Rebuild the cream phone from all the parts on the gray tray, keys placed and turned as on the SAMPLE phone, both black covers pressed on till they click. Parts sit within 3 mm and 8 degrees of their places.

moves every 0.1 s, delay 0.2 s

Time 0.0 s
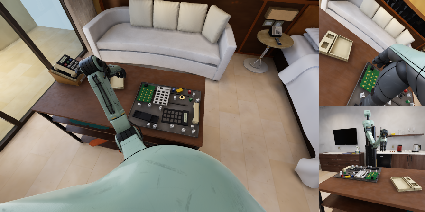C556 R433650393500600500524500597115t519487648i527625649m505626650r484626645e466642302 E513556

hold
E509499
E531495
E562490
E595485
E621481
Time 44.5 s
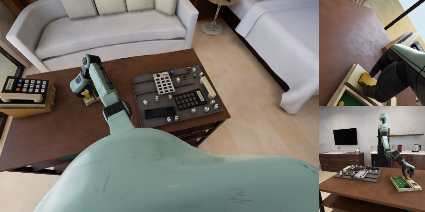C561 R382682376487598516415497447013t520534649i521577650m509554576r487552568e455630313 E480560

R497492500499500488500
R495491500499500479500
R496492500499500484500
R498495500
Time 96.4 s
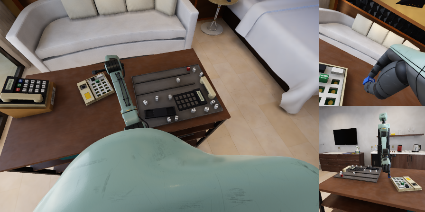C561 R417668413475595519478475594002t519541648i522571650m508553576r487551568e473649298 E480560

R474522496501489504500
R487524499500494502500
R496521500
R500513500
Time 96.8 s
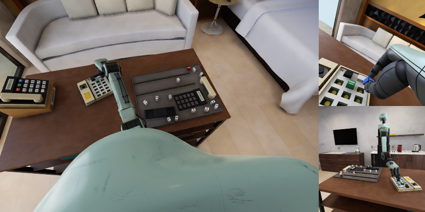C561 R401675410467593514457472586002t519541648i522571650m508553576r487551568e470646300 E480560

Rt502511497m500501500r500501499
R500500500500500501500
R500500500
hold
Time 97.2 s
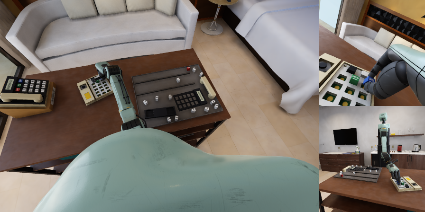C561 R401679410466593514456471585002t520542648i522571650m508554576r487551567e470646300 E480560

R500502500500501500500
R499504499500503500500
R499505499
R499504499
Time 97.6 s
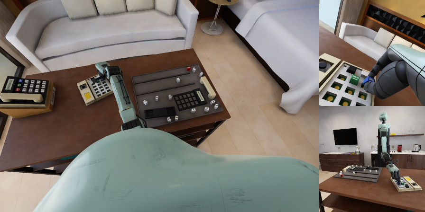C561 R401680410465593514457471586002t520542648i522571650m508554576r487552567e470646300 E480560

R500503500
R501502500
R502500500499500499500
R502500500
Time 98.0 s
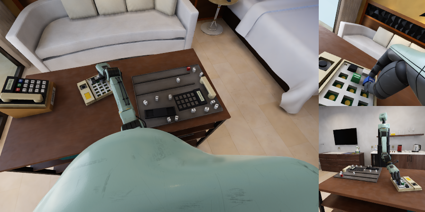C561 R401682410466593514459471586002t520542648i522571650m508554576r487552567e470647299 E480560

R500500500500500495500
R497501499501501490500
R494502499502501487500
R494502499503501485500
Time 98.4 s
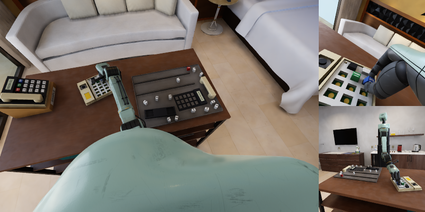C561 R401682410471595514457474587002t520542648i522572650m508554576r487552567e470646300 E480560

R495501499502501489500
hold
hold
hold
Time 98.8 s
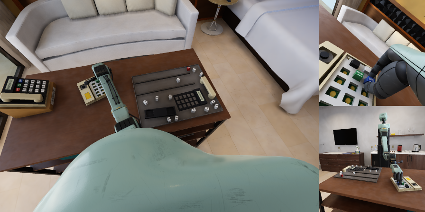C561 R400683410488598517454479587002t520542648i522572650m508554576r487552567e464644301 E480560

Rt502510497
R500501500t501504499i500495499
Rt500499500i500501500
R501501500500500501500
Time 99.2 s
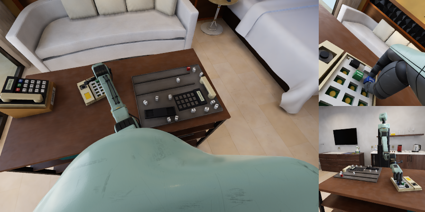C561 R400683410488598517454479587002t520542648i522572650m508554576r487552567e464644301 E480560

Rt500499500
R500499500500500500500t500499500i500501500
R499495500500500499500t500498500i500502500
R499491500t500493500i499506500m500499502r500499502
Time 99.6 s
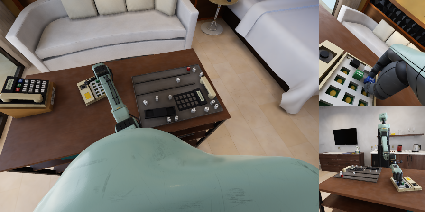C561 R400683410487598517454479587005t520540648i522573650m508554576r487552567e464644300 E480560

R500487500t500491500i498509500m500501505r500498506
R501483500t500492500i499507500m500499508r500497508
R502480502m500499504r500498508
R505480505500501500500m500497506r500499506
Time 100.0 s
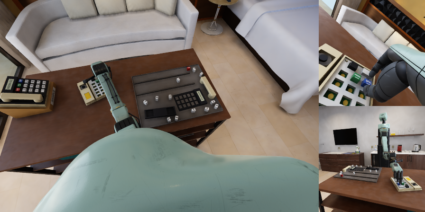C561 R400679410488598517454479587016t519533648i520581650m508554579r487550571e464644301 E480560

R516485515500503498500m500500506r500500504
R529491525499504497500i499500500r500500503
R542497528499503497500m500501503
R552499526499501496500
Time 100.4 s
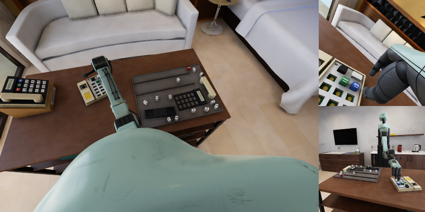C561 R405671415490598517457480588019t519530648i521583650m508552587r487548578e464642304 E480560

R557500517499498495500
R559499508499495495500
R560500499499491496500
R560500491500489496500
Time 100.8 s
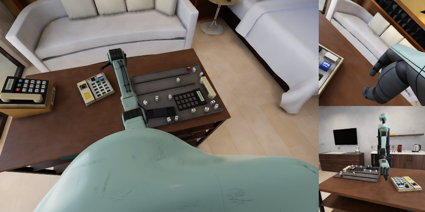C561 R429671423496599515455485588019t519530648i520583650m508552589r487548580e472639310 E480560

R559501482500487496500
R556500475499485496500
R553500469499483496500
R550500464499481496500
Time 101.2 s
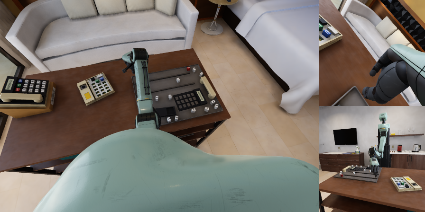C561 R455671418499599515439488578019t519530648i520583650m508552589r487548580e485644308 E480560

R546501459499480496500
R542501455499479497500
R538501452500478497500
R534500450500478497500
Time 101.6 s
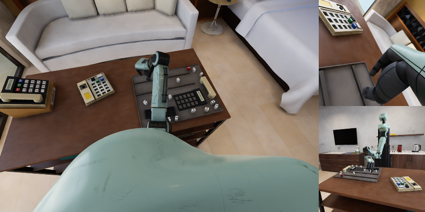C561 R477671401501599516418491557019t519530648i520583650m508552589r487548580e496649300 E480560

R529501452499479497500
R524503456499481498500
R517508464499485498500
R512513473498488498500
